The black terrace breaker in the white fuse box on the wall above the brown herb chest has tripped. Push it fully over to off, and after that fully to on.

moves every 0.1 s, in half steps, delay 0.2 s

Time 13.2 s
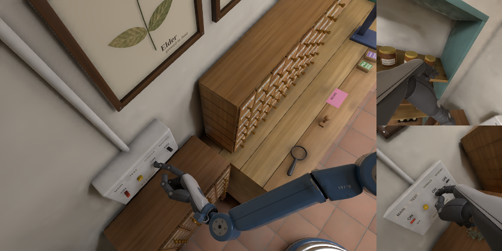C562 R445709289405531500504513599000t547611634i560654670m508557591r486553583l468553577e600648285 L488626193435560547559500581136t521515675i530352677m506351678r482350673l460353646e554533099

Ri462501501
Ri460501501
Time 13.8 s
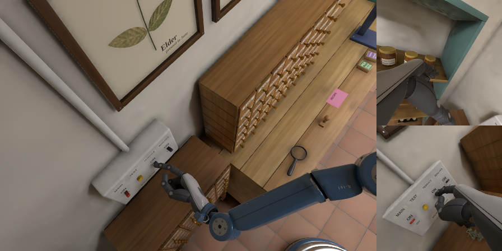C562 R445709289405531500504512599000t547611634i561653671m508557591r486553583l468553577e600648285 L488626193435560547559500581136t521515675i530352677m506351678r482350673l460353646e554533099

R501540511475496489500e506526508
R498540512475496489500i452502502e510524506
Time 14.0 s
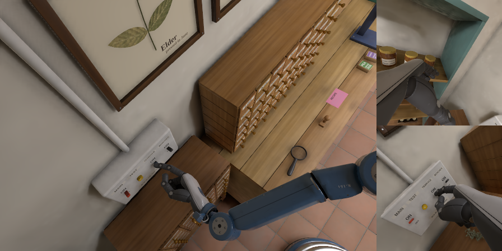C562 R445710289406533500505513599000t547611634i563652671m508557591r486553583l468553577e600649286 L489626193435560547559500581136t521515675i530352677m506351678r482350673l460353646e553533099

Re506518505
R495530512478496492500i446503504
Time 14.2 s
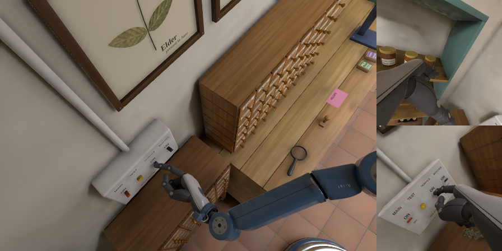C562 R446711289406535500505514599000t547611634i570650670m508557591r486553583l468553577e601651286 L489626193435560547559500581136t521515675i530352677m506351678r482350673l460353646e554533099

R495524512i443503505
Ri443503505
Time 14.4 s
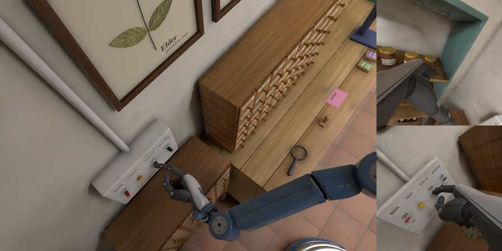C562 R446713289407536500506515599000t547611634i576649668m508557591r486553583l468553577e601652285 L489626193435560547559500581136t521515675i530352677m506351678r482350673l460353646e553533099

Ri443502505
R498526512478494489500
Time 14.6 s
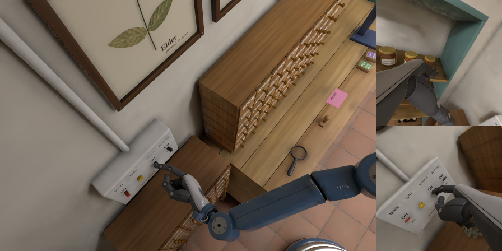C562 R446713289406535501506515599000t547611634i577648668m508557591r486553583l468553577e601652285 L488626193435560547559500581136t521515675i530352677m506351678r482350673l460353646e554533099

R498530512479494485500i443502505e511512509
R499536510479494482500i444501505e508518506
R501542511477494481500e505518504
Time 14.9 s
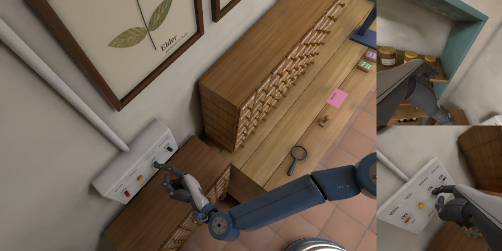C562 R446713290406535501507515599000t547611634i576647669m508557591r486553583l468553577e601652285 L488626193435560547559500581136t521515675i530352677m506351678r482350673l460353646e554533099

R501546511476494479500e503514503
R501550514472496477500i443500505e504510501
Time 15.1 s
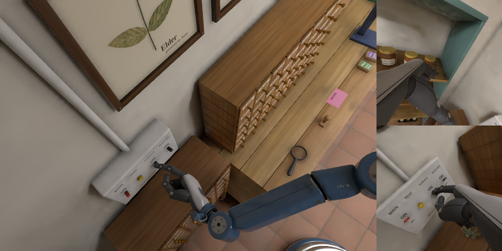C562 R446713290408538501507514599000t547611634i576647669m508557591r486553583l468553577e601653285 L489626193435560547559500581136t521515675i530352677m506351678r482350673l460353646e554533099

R501552514470496477500i443499505
R501552517470498480500i443497506
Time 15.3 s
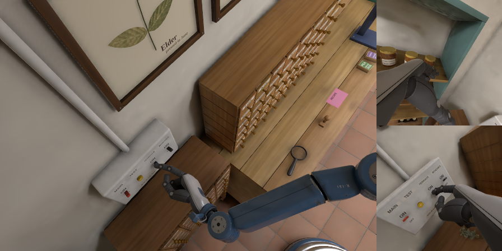C562 R446713290409541501507512599000t547611634i577648668m508557591r486553583l468553577e601654285 L489626193435559547559500581136t521515675i530352677m506351678r482350673l460353646e553533099

R503552518469498481500
R501552517 L496502507
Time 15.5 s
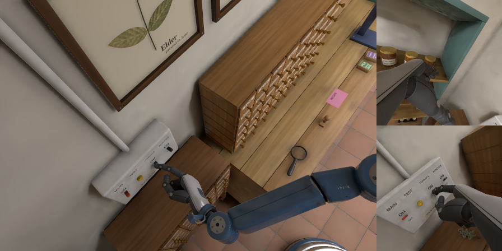C562 R446714289410544502507511599000t547611634i578650667m508557591r486553583l468553577e601654284 L489626193435559547559500581136t521515675i530352677m506351678r482350673l460353646e553533099

hold
Ri442495508
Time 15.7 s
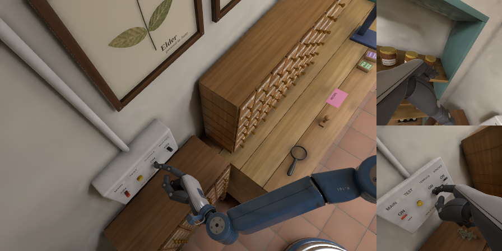C562 R446714289411545502508510599000t547611634i578650667m508557591r486553583l468553577e601653284 L489626193435559547559500581136t521515675i530352677m506351678r482350673l460353646e553533099

Ri442494508
R499546517i442493508
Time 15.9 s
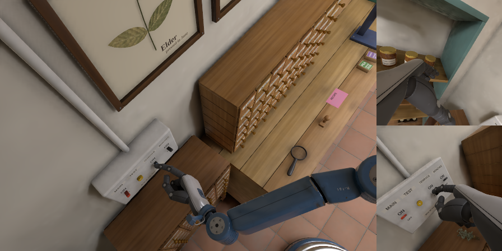C562 R447714289411545503508509599000t547611634i578650667m508557591r486553583l468553577e601653283 L489626193435559547559500581136t521515675i530352677m506351678r482350673l460353646e553533099

R496532515465498489500i443491508
R491514514464498493500i443490509
R491494511466496500500i443490508
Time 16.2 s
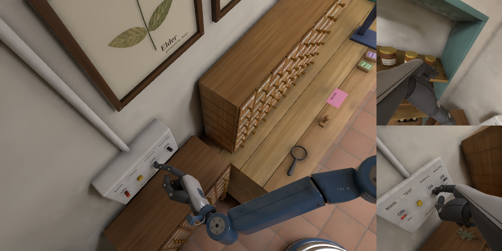C562 R447714289411545503508509599000t547611634i577650667m508557591r486553583l468553577e601653283 L489626193435559547559500581136t521515675i530352677m506351678r482350673l460353646e553533099

R493478505469494505500
R501476496472492508500 L502498501
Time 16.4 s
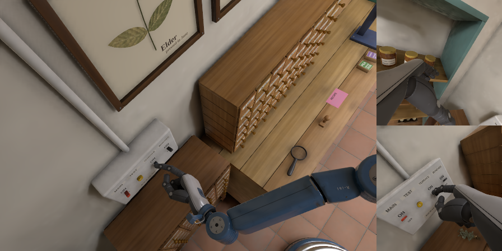C562 R446713290410544503509512599000t547611634i575646669m508557591r486553583l468553577e601653284 L488626193435560547559500581136t521515675i530352677m506351678r482350673l460353646e553533099

R510480482475492511500i460494503e517488538 L504498498
R520492473478494513500i470493502e513470532
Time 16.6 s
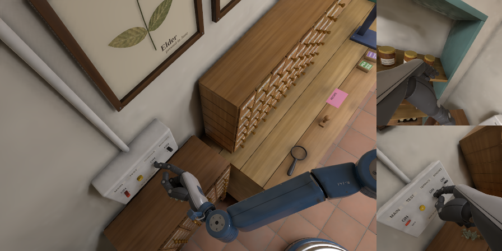C562 R446710291409540503509514599000t547611634i564645673m508557591r486553583l468553577e602652287 L488626194435560547559500581136t521515675i530352677m506351678r482350673l460353646e553533099

R525504474483496514500i487504498e499456517 L506498500
R525510482489498517500i509512498e487452500
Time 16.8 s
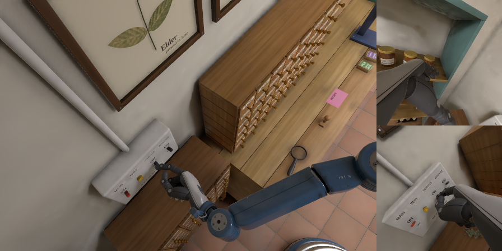C562 R446705289406535500507519598000t547611634i535640677m508557591r486553583l468553577e603650290 L488626194435560547559500581136t521515675i530352677m506351678r482350673l460353646e554533098

R519528490493498515500i514514497e481464476 L508496499
R503534503494498513500i512511497e474488457
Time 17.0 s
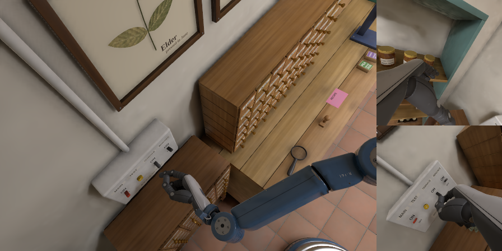C562 R447705287405531497505523597000t547611634i521639677m508557591r486553583l468553577e603646292 L487627194435560547559500581136t521515675i530352677m506351678r482350673l460353646e554533098

R490528512497500510500i510505498e473502446
R483522520498500506500e476516451
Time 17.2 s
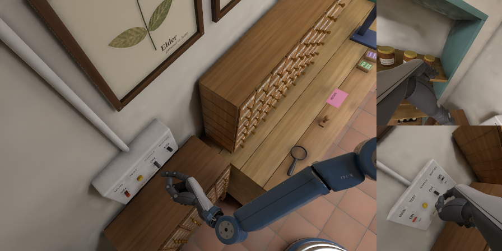C562 R449708285403524496502526597000t547611634i531651675m508557591r486553583l468553577e602642291 L487627194435560547559500581136t521515675i530352677m506351678r482350673l460353646e555533098

R480510520499500504500e482518456
R485502518
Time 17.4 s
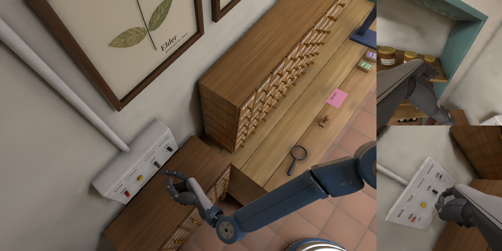C562 R447711286402519495501527596000t547611634i537655673m508557591r486553583l468553577e599641287 L488626193435560547559500581136t521515675i530352677m506351678r482350673l460353646e555533098

R491496514499502502500
R500494506500502500500 L507498501
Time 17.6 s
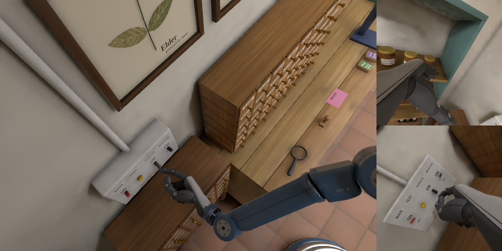C562 R445713288402517495500528596000t547611634i541656673m508557591r486553583l468553577e598642284 L488627193435560547559500581136t521515675i530352677m506351678r482350673l460353646e554533098

R504494501
hold
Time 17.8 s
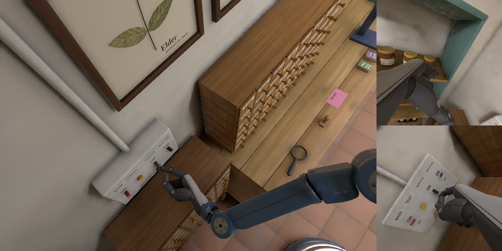C562 R443713289401516495500528596000t547611634i541656673m508557591r486553583l468553577e597643282 L487627194435560547559500581136t521515675i530352677m506351678r482350673l460353646e554533098

hold
hold
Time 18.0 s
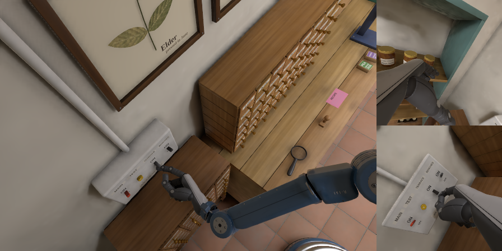C562 R443713290401516496500528596000t547611634i541656673m508557591r486553583l468553577e597643282 L488627194435560547559500581136t521515675i530352677m506351678r482350673l460353646e554533098

hold
R504488501
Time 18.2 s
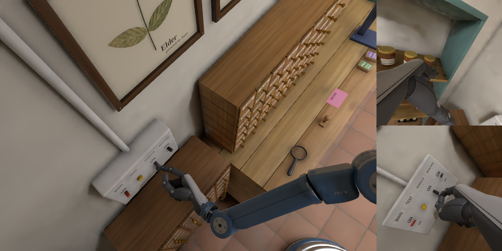C562 R443712290401516496500528596000t547611634i541656673m508557591r486553583l468553577e597643282 L488626194435560547559500581136t521515675i530352677m506351678r482350673l460353646e554533098

R506478502
R506466502
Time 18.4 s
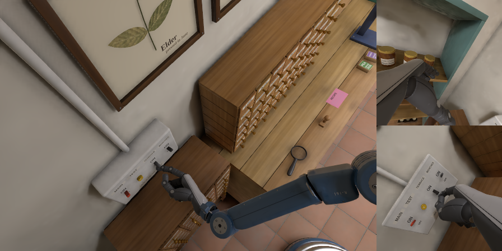C562 R443713289401516496500528596000t547611634i541656673m508557591r486553583l468553577e597643282 L488627193435560547559500581136t521515675i530352677m506351678r482350673l460353646e554533098

R507464501e505494510
R504456501e505494510
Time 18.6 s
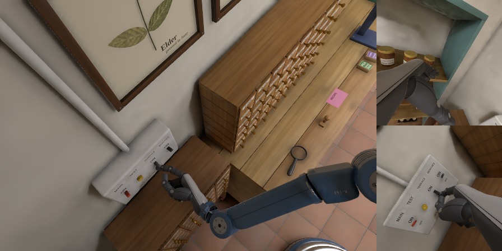C562 R443711290401516496501528596000t547611634i541656673m508557591r486553583l468553577e597641283 L487627194435560547559500581136t521515675i530352677m506351678r482350673l460353646e554533098

R506448502i504499500e502496510
R507442501i509499500e500488506
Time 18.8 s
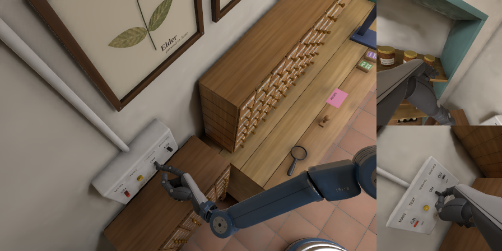C562 R443709289401517496500529596000t547611634i537657672m508557591r486553583l468553577e598640284 L488627194435560547559500581136t521515675i530352677m506351678r482350673l460353646e554533098

R505442504i512498501e500492503
R502448507i513498500e502492501
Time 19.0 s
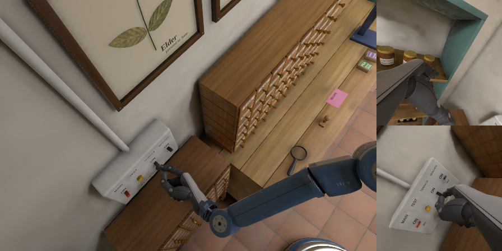C562 R443705289402517495501531595000t547611634i531658672m508557591r486553583l468553577e599638287 L487627194435560547559500581136t521515675i530352677m506351678r482350673l460353646e555533098

R500454506i513498500e500498500
R502452507i516496501e500496500 L504498501
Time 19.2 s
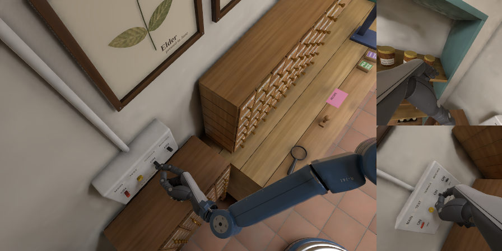C562 R444701289401517496502532595000t547611634i533657672m508557591r486553583l468553577e600636289 L488626193435560547559500581136t521515675i530352677m506351678r482350673l460353646e555533098

R504452508i519495502e498496496
R505454507i521493503
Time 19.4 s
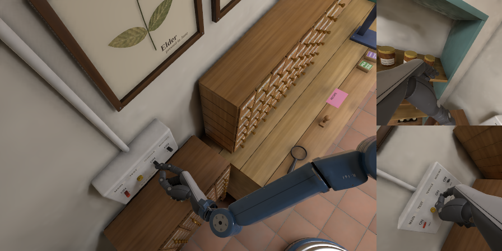C562 R443699289402517495501533594000t547611634i531659671m508557591r486553583l468553577e600635290 L488627193435560547559500581136t521515675i530352677m506351678r482350673l460353646e555533098

R505456507i524492503
Ri527490503
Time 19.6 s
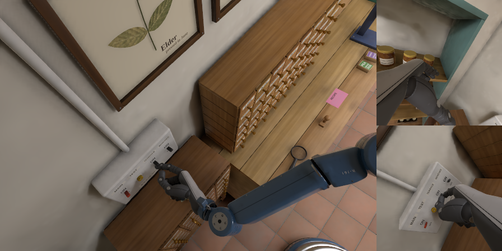C562 R443697289402518495502536593000t547611634i528660670m508557591r486553583l468553577e601635292 L487627194435560547559500581136t521515675i530352677m506351678r482350673l460353646e555533097

Ri530489503
Ri533487504
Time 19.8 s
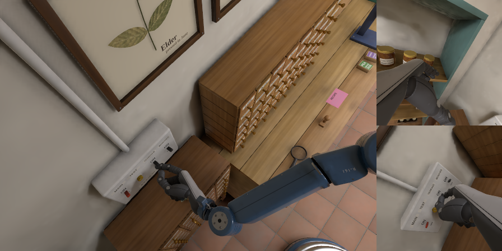C562 R443696288402517495501537593000t547611634i524662670m508557591r486553583l468553577e601634293 L487627194435560547559500581136t521515675i530352677m506351678r482350673l460353646e555533097

Ri535485504
R506470508i536483505
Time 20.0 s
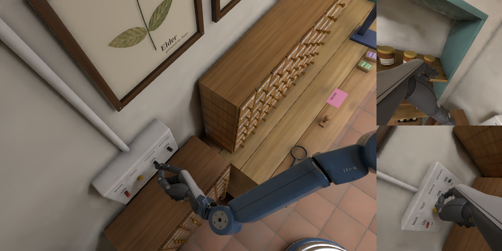C562 R443696289402517494501538593000t547611634i523662669m508557591r486553583l468553577e602634293 L487627194435560547559500581136t521515675i530352677m506351678r482350673l460353646e555533097

R506478508i537482505
R508496506i537481505e484510466
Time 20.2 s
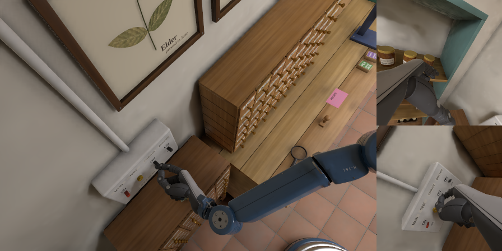C562 R443696289402516494501538593000t547611634i523662669m508557591r486553583l468553577e602634293 L487627194435560547559500581136t521515675i530352677m506351678r482350673l460353646e555533097

R510514501i537481505e479520459
R514526493e485522462
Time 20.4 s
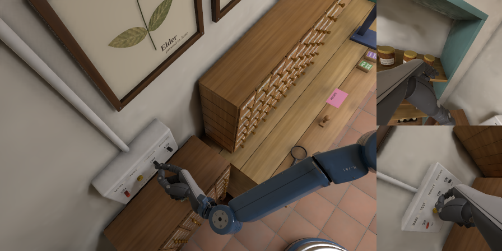C562 R443696289402516494501537593000t547611634i523660670m508557591r486553583l468553577e602634293 L487627194435560547559500581136t521515675i530352677m506351678r482350673l460353646e555533097

R524526481518498497500e486516473
R536514470i522486502e496504489
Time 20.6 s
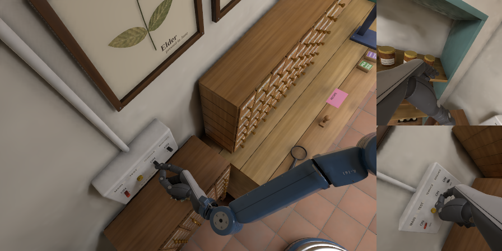C562 R444699289401516495501535594000t547611634i532656672m508557591r486553583l468553577e601635292 L488627194435560547559500581136t521515675i530352677m506351678r482350673l460353646e555533097

R548502459515498494500i515491500e500504503
R564506446511500493500i497506499e508504512 L507496501
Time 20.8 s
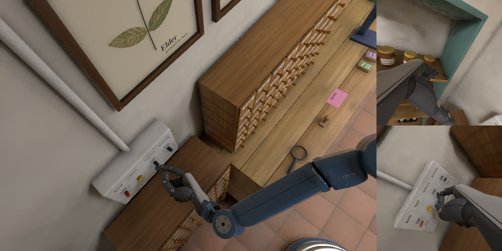C562 R446702287402517495501534594000t547611634i549646675m508557591r486553583l468553577e601636291 L488627194435560547559500581136t521515675i530352677m506351678r482350673l460353646e555533097

R573510436505500491500i486513498e512512520
R574506434502500491500i485512498e515514523 Le491504508
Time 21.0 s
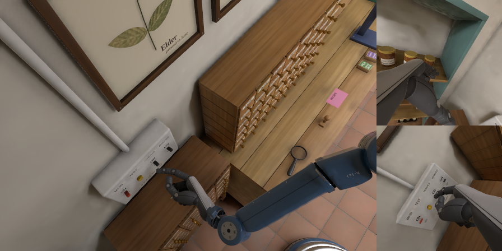C562 R449701284402518495501530595000t547611634i558642675m508557591r486553583l468553577e601634292 L488627193435560547559500581136t521515675i530352677m506351678r482350673l460353646e554533098

R570506436501498490500e514520520
R564502439499498492500i496502499e514520517 L502496501
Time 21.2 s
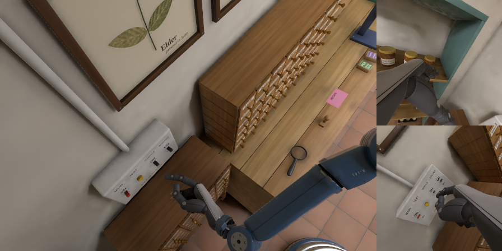C562 R458701276403522496503528596000t547611634i548652673m508557591r486553583l468553577e603633295 L488627193435560547559500581136t521515675i530352677m506351678r482350673l460353646e554533098

R557506448498498493500e511528512
R545506459497498495500e509526511
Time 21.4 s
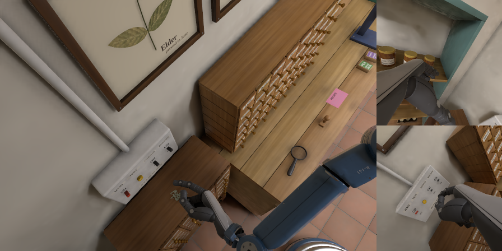C562 R464701270403525496503528596000t547611634i542656672m508557591r486553583l468553577e605634298 L488626194435560547559500581136t521515675i530352677m506351678r482350673l460353646e554533098

R532502472498498496500e506522505 L506494500
R524506481498500496500e503520500
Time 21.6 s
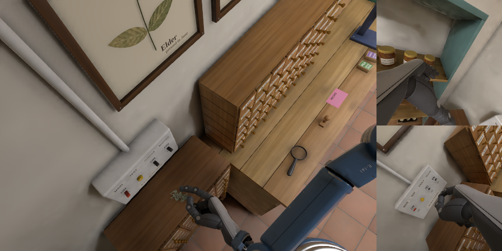C562 R469701266404527496504528596000t547611634i541656672m508557591r486553583l468553577e606636300 L488627194435560547559500581136t521515675i530352677m506351678r482350673l460353646e554533098

R515502489e501512498
R510504495e501508498
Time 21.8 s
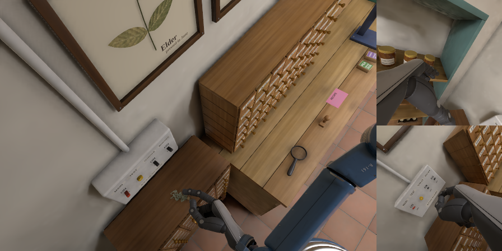C562 R471701263404529496504528596000t547611634i541656672m508557591r486553583l468553577e607637301 L488627193435560547559500581136t521515675i530352677m506351678r482350673l460353646e554533098

R504500498500498500500e498510496
R504498498e498506496
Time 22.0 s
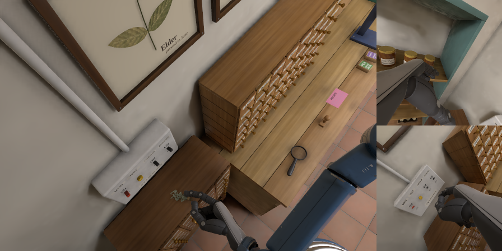C562 R472702262405529496505529596000t547611634i541656672m508557591r486553583l468553577e607638301 L488627193435560547559500581136t521515675i530352677m506351678r482350673l460353646e554533098

hold
hold
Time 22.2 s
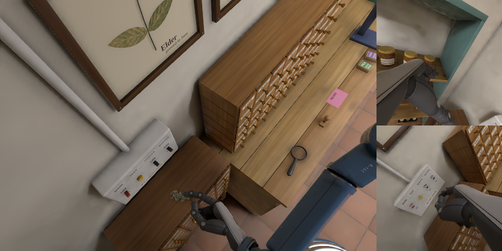C562 R472702262405530495504529596000t547611634i541656672m508557591r486553583l468553577e608638301 L488627194435560547559500581136t521515675i530352677m506351678r482350673l460353646e554533098

hold
hold
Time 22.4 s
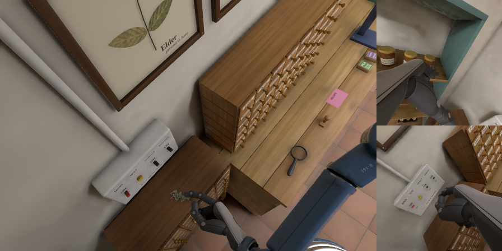C562 R472702262405530495504529596000t547611634i541656672m508557591r486553583l468553577e608639301 L488627194435560547559500581136t521515675i530352677m506351678r482350673l460353646e554533098

R503496500
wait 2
R506496500
hold
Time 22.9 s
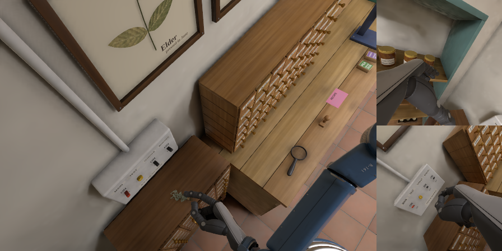C562 R472702262405530495504529596000t547611634i541656672m508557591r486553583l468553577e608639301 L488627193435560547559500581136t521515675i530352677m506351678r482350673l460353646e554533098

hold
hold
hold
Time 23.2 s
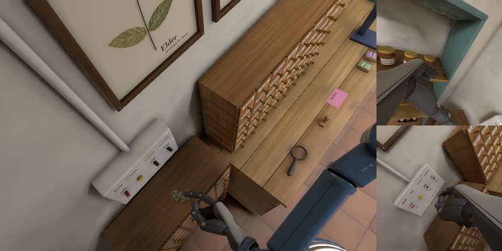C562 R472702262405530495504529596000t547611634i541656672m508557591r486553583l468553577e608638302 L488627194435560547559500581136t521515675i530352677m506351678r482350673l460353646e554533098

hold
hold
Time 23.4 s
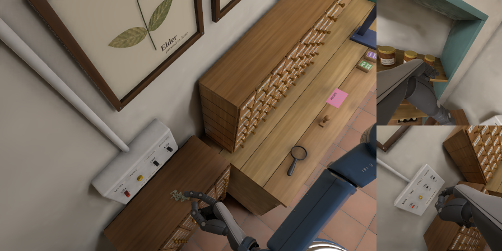C562 R472702262405530495504529596000t547611634i541656672m508557591r486553583l468553577e608638302 L488627194435560547559500581136t521515675i530352677m506351678r482350673l460353646e554533098

hold
hold
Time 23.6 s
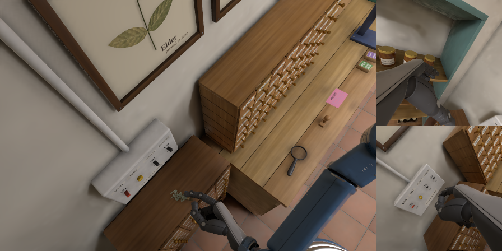C562 R472702262405530495504529596000t547611634i541656672m508557591r486553583l468553577e608638302 L488627193435560547559500581136t521515675i530352677m506351678r482350673l460353646e554533098

hold
hold
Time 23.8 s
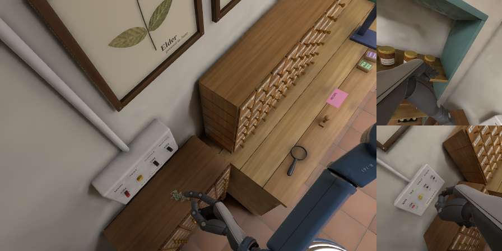C562 R472702262405530495504529596000t547611634i541656672m508557591r486553583l468553577e608638302 L488627194435560547559500581136t521515675i530352677m506351678r482350673l460353646e554533098

done
